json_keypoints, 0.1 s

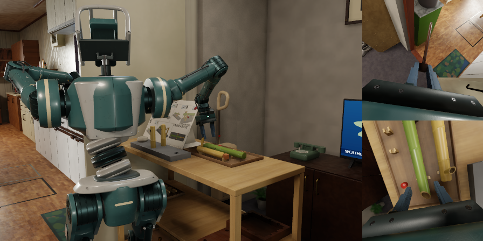R 259 -586 91, -19 -10 -98, -20 98 -7, 57. L 560 179 250, 37 51 -77, 80 -60 -1, 20. Base. Camera -1180 229 433, 90 -41 -15, -41 -91 -1
{"right": {"points": [281.3, -574.0, 207.9, 266.5, -624.0, 93.2, 251.1, -549.0, 88.2]}, "left": {"points": [514.9, 118.2, 343.3, 575.8, 167.2, 250.0, 543.6, 191.7, 250.6]}, "base": [0.0, 0.0, 0.000]}

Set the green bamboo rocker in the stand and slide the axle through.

{"right": {"points": [281.3, -574.0, 202.9, 266.5, -623.9, 88.2, 251.0, -549.0, 83.2]}, "left": {"points": [515.0, 118.5, 343.2, 567.7, 173.7, 250.1, 551.7, 185.8, 250.4]}}
